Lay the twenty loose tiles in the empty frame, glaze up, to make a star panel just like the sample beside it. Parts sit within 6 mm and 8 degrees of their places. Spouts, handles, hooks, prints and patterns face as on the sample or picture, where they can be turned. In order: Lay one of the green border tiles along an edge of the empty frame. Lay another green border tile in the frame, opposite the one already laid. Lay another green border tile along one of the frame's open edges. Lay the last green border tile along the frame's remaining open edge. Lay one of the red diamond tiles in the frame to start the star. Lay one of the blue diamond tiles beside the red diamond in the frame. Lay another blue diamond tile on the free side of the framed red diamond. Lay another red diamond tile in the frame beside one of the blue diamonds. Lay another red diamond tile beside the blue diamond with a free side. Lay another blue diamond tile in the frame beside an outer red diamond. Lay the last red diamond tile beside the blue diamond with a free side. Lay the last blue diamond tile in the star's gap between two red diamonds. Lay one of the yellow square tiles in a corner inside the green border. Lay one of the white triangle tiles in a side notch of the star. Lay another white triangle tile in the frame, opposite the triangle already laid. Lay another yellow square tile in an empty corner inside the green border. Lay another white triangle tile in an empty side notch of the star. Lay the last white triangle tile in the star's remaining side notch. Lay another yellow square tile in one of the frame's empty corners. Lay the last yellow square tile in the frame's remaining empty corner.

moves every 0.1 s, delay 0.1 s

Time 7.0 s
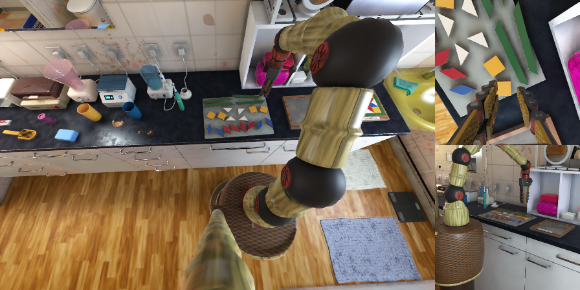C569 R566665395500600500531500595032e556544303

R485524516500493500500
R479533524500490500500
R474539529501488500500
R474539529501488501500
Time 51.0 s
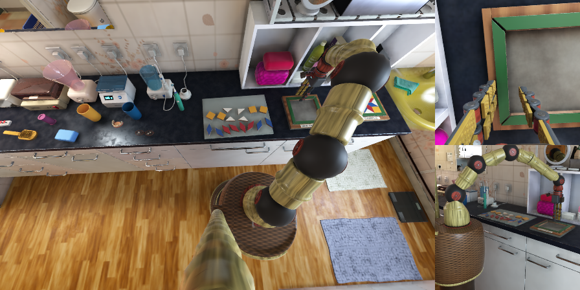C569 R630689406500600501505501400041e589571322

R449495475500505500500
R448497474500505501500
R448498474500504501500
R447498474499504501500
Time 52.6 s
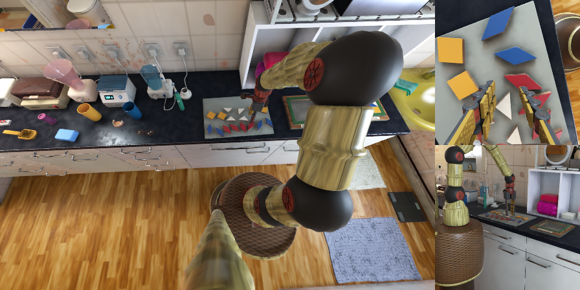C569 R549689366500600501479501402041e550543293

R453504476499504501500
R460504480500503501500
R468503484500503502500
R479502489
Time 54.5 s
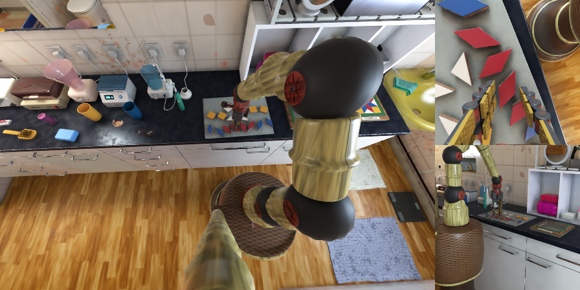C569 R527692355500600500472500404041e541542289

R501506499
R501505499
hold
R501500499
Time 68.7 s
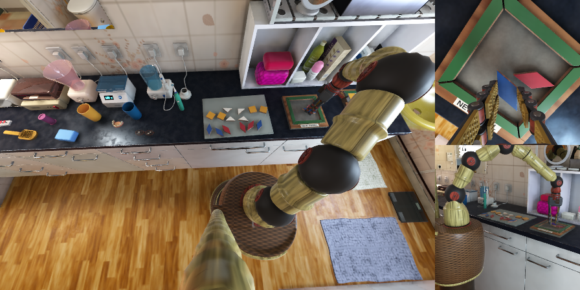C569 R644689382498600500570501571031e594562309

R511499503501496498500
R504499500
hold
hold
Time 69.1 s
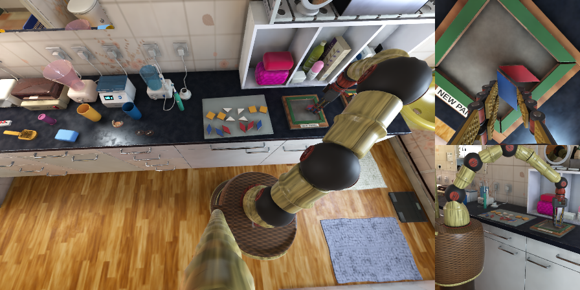C569 R651690383500600501565499576031e597565310

hold
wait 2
R497498499
hold
hold
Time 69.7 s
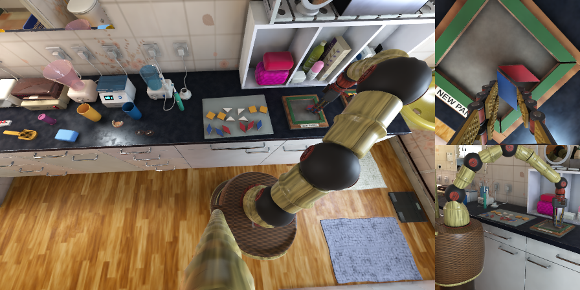C569 R651690383500600501565499576031e597565310

hold
hold
R499500499
R498502499
R498504499
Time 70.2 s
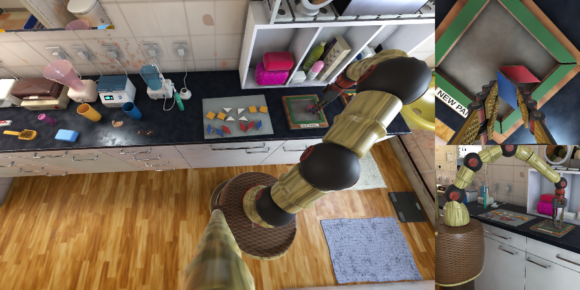C569 R650691383500600501565499576031e597565310

R499504499
R499504499
R499504499500500500500
R499503499
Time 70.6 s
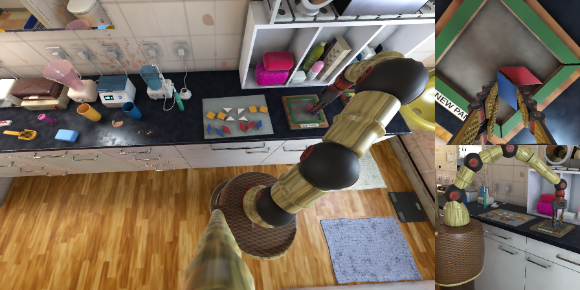C569 R650693383500600501565499576031e598566311

R499502499
R499500500500500500500
hold
hold
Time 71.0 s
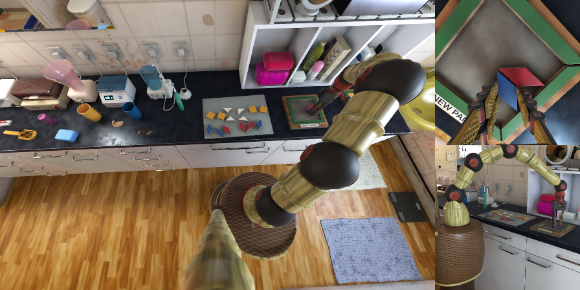C569 R650695383500600501565500576031e598567311

hold
R499498498500500500510
R499498498500500500504
R499498499
hold
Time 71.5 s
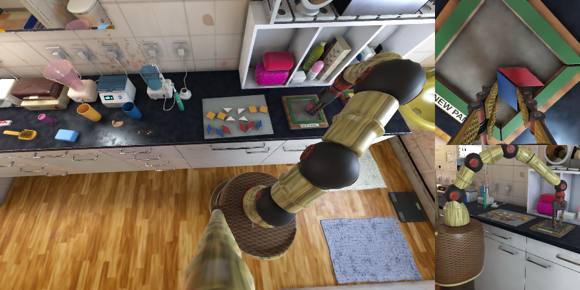C569 R650695383500600501565500576033e598567311

hold
hold
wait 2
R499494499
R498490498500500500506
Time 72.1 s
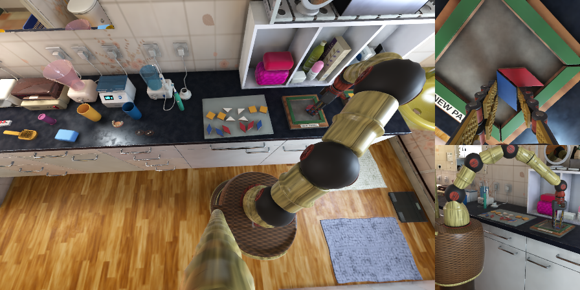C569 R650695383500600501565500576035e598567312

R491486497
R482485495500499500500
R468487492500498500500
R456490489500498500500
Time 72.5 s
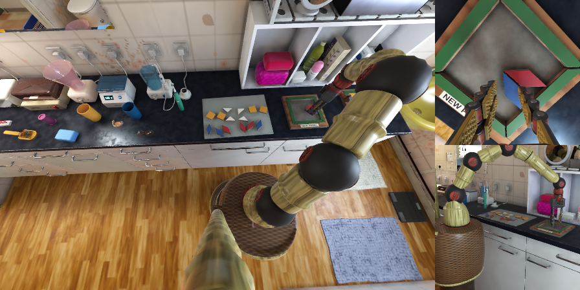C569 R646690382500600501565500576039e595564310

R447493487500497500500
R443495486500497500500
R442497485500497500500
R441498485499497501500
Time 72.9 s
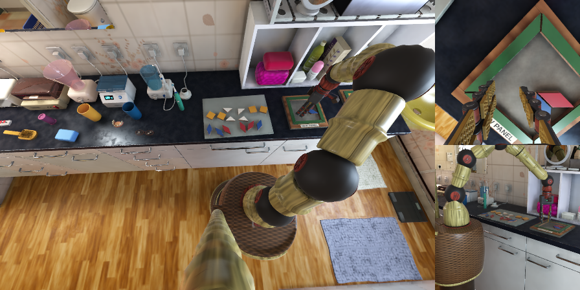C569 R625688378500600501562499578041e585555305

R442498486499497501500
R442499486500497501500
R442499486500497501500
R441498485500497501500
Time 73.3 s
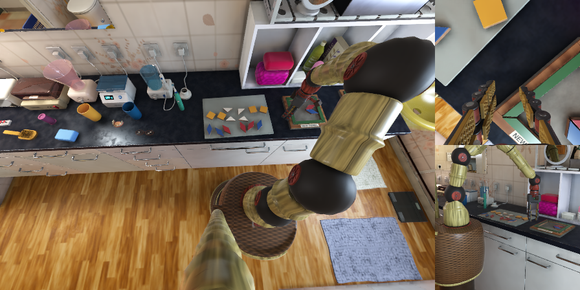C569 R603688372500600501559499581041e574549300

R442498486500496501500
R442499485
R442499486499497501500
R442498486499497501500
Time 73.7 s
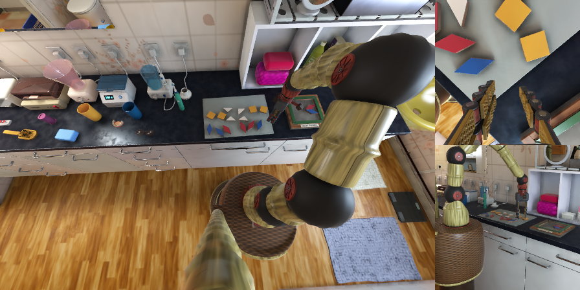C569 R580688366500600501555499583041e563544294

R442498486500496501500
R443499486500497501500
R443499486500497501500
R443499486500497501500
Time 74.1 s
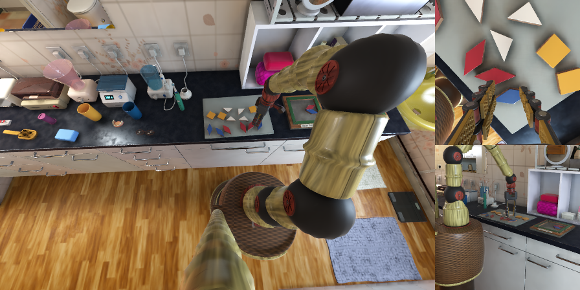C569 R557688361501600500552499586041e553541290

R443499486500496501500
R443500486
R443501486500497502500
R443503486499497502500
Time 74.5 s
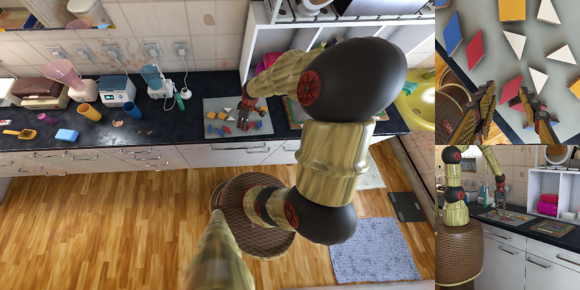C569 R534688355501600501548499588041e545540286

R444503487499496501500
R447504487500497501500
R454503489500497501500
R463503490
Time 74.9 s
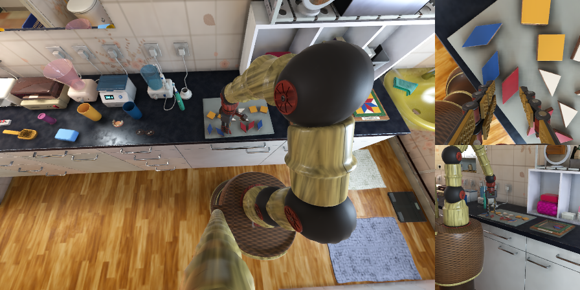C569 R512690349501600501544499590041e537541285

R476502494500499502500
R487501497
R495500499
hold
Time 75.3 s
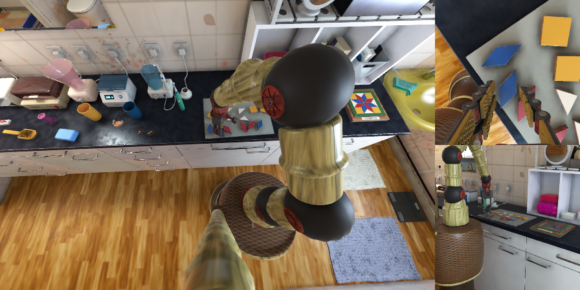C569 R503691348500600500543500590041e532542285

hold
hold
hold
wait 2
R503498499
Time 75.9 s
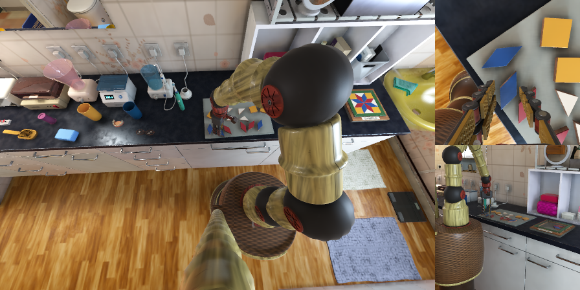C569 R503692348499600500543500590041e532542286

hold
hold
hold
R501502499
R501505499
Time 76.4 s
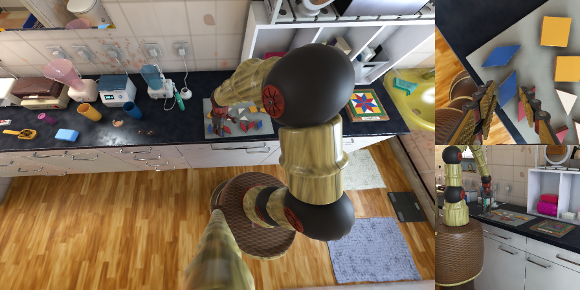C569 R503692348499600500543500590041e532542286

R501507499
R501506500
R501505500
hold
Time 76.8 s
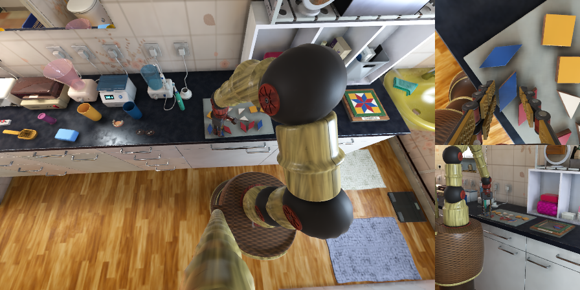C569 R503695348500600500543500590041e531543287

R501500499
hold
R501499498500500500486
hold
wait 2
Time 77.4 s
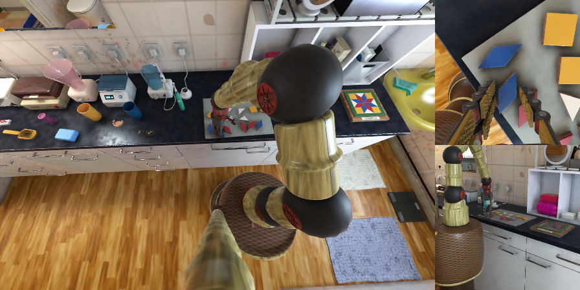C569 R504696348499600500543500590041e531544288

hold
hold
hold
hold
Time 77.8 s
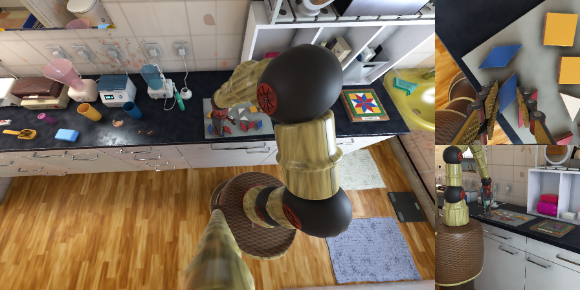C569 R504696348500600500543500590031e531544288

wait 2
R501493499
R502487500
R508482502500502500500
R516481504500504500500
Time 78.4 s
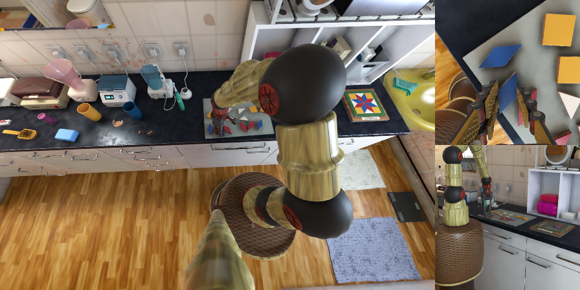C569 R504694348499600500543500590031e532543287

R530483509500506500500
R541487513500508500500
R550491516500510500500
R554494518500512499500
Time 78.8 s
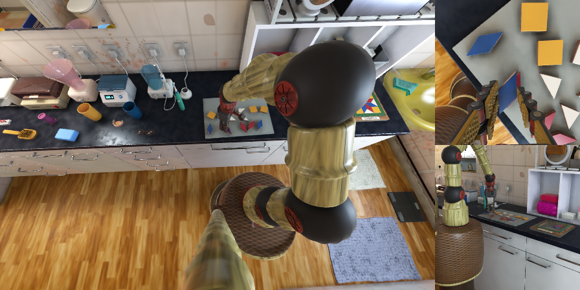C569 R514688352499600500549500587031e537540285

R556496519500512499500
R556498519500512499500
R556499518501512499500
R556499517501512499500
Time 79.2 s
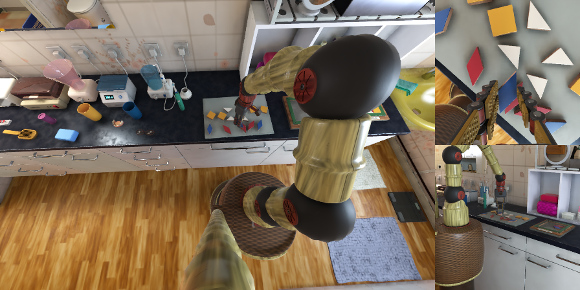C569 R535686359498600500563501578031e545540288

R556498518501512499500
R556498519500512499500
R556499519500512498500
R556499519500512498500
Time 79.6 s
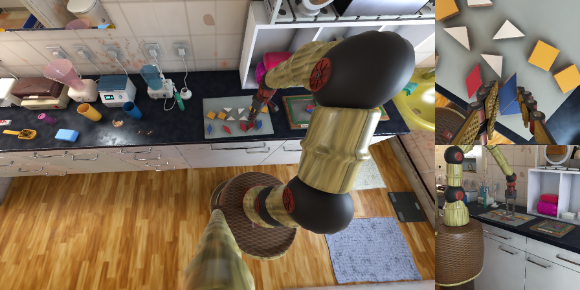C569 R557686367498600500575501566031e553542293

R556499518500512499500
R556499518500512499500
R556499518501511499500
R556498519501511499500
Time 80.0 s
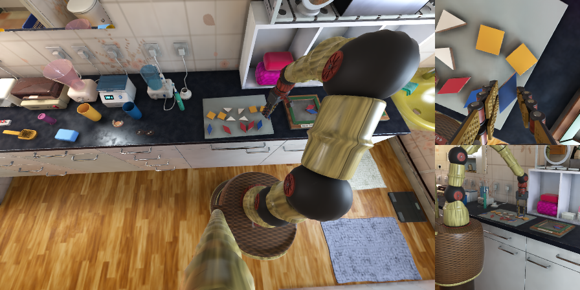C569 R578687375498600500585501553031e562546299

R555498519501512499500
R555499519500512499500
R555500519500512499500
R555500519500512499500
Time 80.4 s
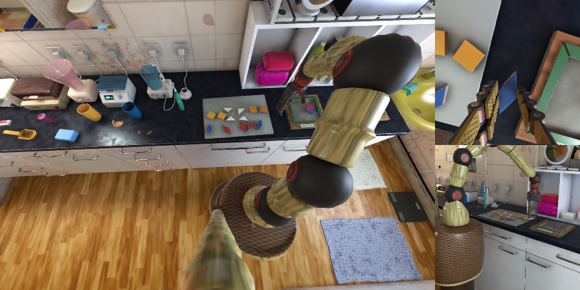C569 R600687383499600500592501539031e572551305

R555501518501512499500
R554502518501512499500
R552503517501512499500
R550503517500511498500
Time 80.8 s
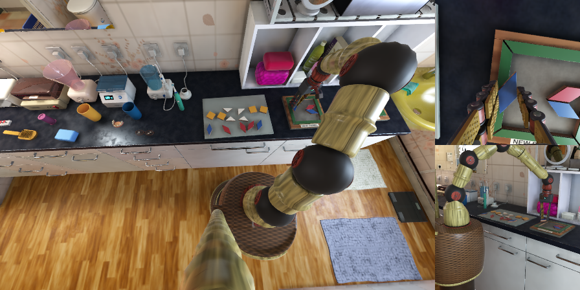C569 R622688390498600500597501523031e584559312

R543503514500509499500
R534502512500507499500
R521501508501505499500
R511500504501503499500
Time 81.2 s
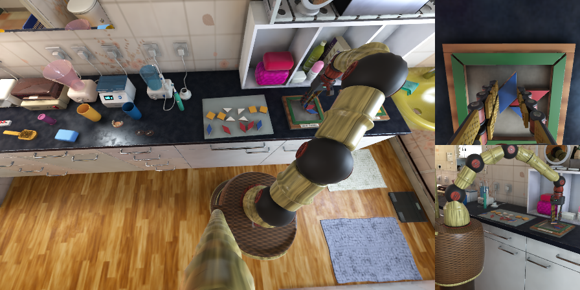C569 R640690397499600500599501510031e593569317

R503498501
hold
R499498499
hold
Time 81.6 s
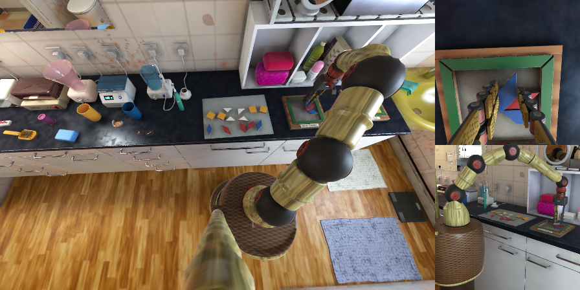C569 R643690398499600501600501507031e595570318

hold
hold
hold
R497498499
R496498499
